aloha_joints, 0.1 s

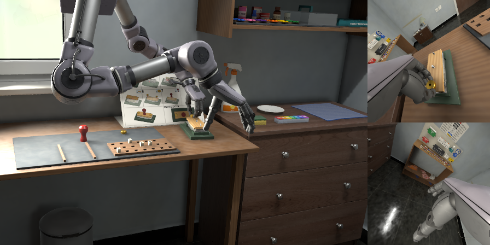R joints -19 28 129 16 -71 18, 385 -348 1072, 0 0 -100, 100 0 0, 96, tips 15 -12 123, 26 105 124, 5 106 125, -16 106 122, -40 102 103. L joints 19 32 48 70 -69 -93, 442 470 873, 1 1 -100, -53 85 0, 17, tips 15 -31 123, 22 -64 125, 5 -62 125, -12 -43 56, -28 -40 51. Torso joints 668. Base. Camera 81 -1423 1413, 16 94 -29, 99 -15 6
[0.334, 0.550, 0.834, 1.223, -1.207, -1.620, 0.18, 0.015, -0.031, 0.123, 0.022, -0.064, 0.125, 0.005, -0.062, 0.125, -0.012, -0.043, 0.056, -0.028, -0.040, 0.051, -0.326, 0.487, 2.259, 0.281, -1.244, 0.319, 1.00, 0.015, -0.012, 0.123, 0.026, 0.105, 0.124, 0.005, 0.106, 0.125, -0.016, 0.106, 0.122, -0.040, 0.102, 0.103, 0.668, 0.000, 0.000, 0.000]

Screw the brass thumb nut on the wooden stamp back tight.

[0.440, 0.536, 0.677, 1.193, -1.291, -1.775, 0.03, 0.017, -0.051, 0.116, 0.021, -0.052, 0.121, 0.005, -0.052, 0.121, -0.012, -0.043, 0.056, -0.028, -0.040, 0.051, -0.327, 0.490, 2.260, 0.284, -1.243, 0.321, 1.00, 0.015, -0.012, 0.123, 0.026, 0.105, 0.124, 0.005, 0.106, 0.125, -0.016, 0.106, 0.122, -0.040, 0.102, 0.103, 0.668, 0.000, 0.000, 0.000]
